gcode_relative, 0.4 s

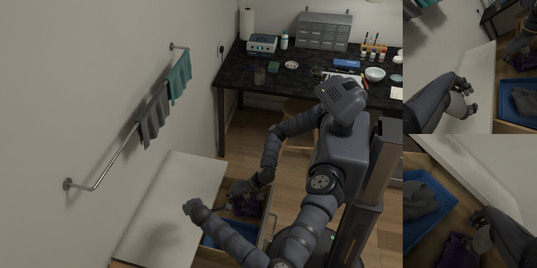R 407 71 80, 6 2 -100, 98 17 6, 35, tips 16 25 123, 21 73 124, 4 75 125, -12 73 122, -27 75 109. L 506 312 257, 6 -7 -100, -58 81 -9, 26, tips 15 -27 124, 21 -67 125, 4 -67 125, -13 -68 122, -28 -70 110. Base. Camera 159 1063 1458, 28 -68 -68, -94 -33 -6

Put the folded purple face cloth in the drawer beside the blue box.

T1 G91 G1 X4.5 Y-6.9 Z20.1 A2.2 B-0.9 C0.0 S39.7
T1 M100 (thumb) -1.1 -6.0 1.5
T1 M100 (index) 0.0 1.2 1.1
T1 M100 (middle) 0.0 -1.1 1.0
T1 M100 (ring) 0.0 2.3 0.0
T1 M100 (little) 0.1 2.5 0.0
T2 G91 G1 X0.0 Y0.0 Z0.0 A0.0 B0.0 C0.0 S25.8
